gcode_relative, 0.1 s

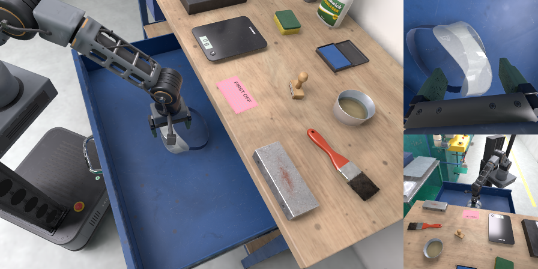R 180 -542 72, 1 0 -100, -64 77 -1, 94. Camera -217 -770 793, 49 15 -86, 38 -93 5

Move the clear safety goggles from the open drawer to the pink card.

G91 G1 X-0.1 Y-0.1 Z-1.6
